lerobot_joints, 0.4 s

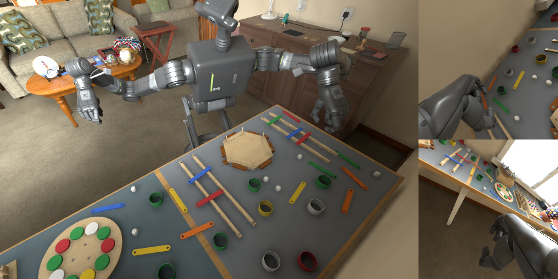R joints -35 40 107 113 96 -107 -26, 148 -581 100, 0 0 -100, 100 0 0, 19, tips 17 23 107, 17 70 107, 6 44 74, -10 40 66, -22 40 60. L joints 111 40 -65 103 67 -98 56, 579 163 193, 0 0 -100, -100 0 0, 18, tips 16 -24 107, 17 -70 108, 6 -44 74, -10 -40 66, -21 -39 60. Torso joints 119. Base. Camera 940 -333 637, -68 20 -70, 31 95 -3
{"right_j1.pos": -34.9, "right_j2.pos": 40.3, "right_j3.pos": 106.5, "right_j4.pos": 112.7, "right_j5.pos": 95.6, "right_j6.pos": -107.4, "right_j7.pos": -26.2, "right_grip.pos": 20, "right_thumb_x.pos": 16.8, "right_thumb_y.pos": 23.1, "right_thumb_z.pos": 106.7, "right_index_x.pos": 17.0, "right_index_y.pos": 70.0, "right_index_z.pos": 107.3, "right_middle_x.pos": 6.0, "right_middle_y.pos": 43.8, "right_middle_z.pos": 74.1, "right_ring_x.pos": -9.7, "right_ring_y.pos": 40.3, "right_ring_z.pos": 66.1, "right_little_x.pos": -21.6, "right_little_y.pos": 39.5, "right_little_z.pos": 59.7, "left_j1.pos": 110.6, "left_j2.pos": 39.6, "left_j3.pos": -65.0, "left_j4.pos": 102.7, "left_j5.pos": 66.9, "left_j6.pos": -98.1, "left_j7.pos": 56.1, "left_grip.pos": 19, "left_thumb_x.pos": 16.4, "left_thumb_y.pos": -23.6, "left_thumb_z.pos": 106.6, "left_index_x.pos": 16.9, "left_index_y.pos": -70.4, "left_index_z.pos": 107.6, "left_middle_x.pos": 6.0, "left_middle_y.pos": -43.8, "left_middle_z.pos": 74.1, "left_ring_x.pos": -10.0, "left_ring_y.pos": -40.2, "left_ring_z.pos": 66.2, "left_little_x.pos": -21.5, "left_little_y.pos": -39.4, "left_little_z.pos": 59.7, "t1.pos": 119.1, "forward.pos": 0.0, "left.pos": 0.0, "turn_left.pos": 0.0}

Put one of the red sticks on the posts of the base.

{"right_j1.pos": -34.9, "right_j2.pos": 40.3, "right_j3.pos": 106.6, "right_j4.pos": 112.8, "right_j5.pos": 95.6, "right_j6.pos": -107.4, "right_j7.pos": -26.2, "right_grip.pos": 20, "right_thumb_x.pos": 16.5, "right_thumb_y.pos": 22.6, "right_thumb_z.pos": 106.3, "right_index_x.pos": 16.9, "right_index_y.pos": 69.7, "right_index_z.pos": 107.3, "right_middle_x.pos": 6.0, "right_middle_y.pos": 43.9, "right_middle_z.pos": 73.6, "right_ring_x.pos": -9.8, "right_ring_y.pos": 40.3, "right_ring_z.pos": 66.4, "right_little_x.pos": -21.4, "right_little_y.pos": 39.6, "right_little_z.pos": 59.8, "left_j1.pos": 108.1, "left_j2.pos": 46.0, "left_j3.pos": -62.1, "left_j4.pos": 109.7, "left_j5.pos": 71.3, "left_j6.pos": -95.3, "left_j7.pos": 50.0, "left_grip.pos": 19, "left_thumb_x.pos": 16.4, "left_thumb_y.pos": -24.1, "left_thumb_z.pos": 106.3, "left_index_x.pos": 16.2, "left_index_y.pos": -70.1, "left_index_z.pos": 107.7, "left_middle_x.pos": 6.0, "left_middle_y.pos": -43.8, "left_middle_z.pos": 73.5, "left_ring_x.pos": -10.0, "left_ring_y.pos": -40.2, "left_ring_z.pos": 66.3, "left_little_x.pos": -20.9, "left_little_y.pos": -39.1, "left_little_z.pos": 58.9, "t1.pos": 119.1, "forward.pos": 0.0, "left.pos": 0.1, "turn_left.pos": 0.0}
